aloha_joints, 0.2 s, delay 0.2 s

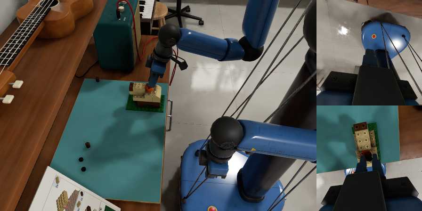R joints -14 -12 123 -3 -97 13, 403 -150 831, 26 0 -97, 0 -100 -1, 18. L joints -1 -41 138 0 -97 1, 190 214 807, 0 0 -100, 1 -100 0, 0. Torso joints 662. Base. Camera 331 558 1510, 4 -65 -76, -100 -8 1
[-0.015, -0.715, 2.410, 0.001, -1.696, 0.023, 0.00, -0.238, -0.202, 2.152, -0.058, -1.691, 0.226, 0.19, 0.662, 0.000, 0.000, 0.000]

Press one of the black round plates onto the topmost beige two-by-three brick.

[-0.020, -0.683, 2.393, 0.001, -1.711, 0.020, 0.14, -0.236, -0.199, 2.171, -0.058, -1.714, 0.224, 0.19, 0.662, 0.000, 0.000, 0.000]
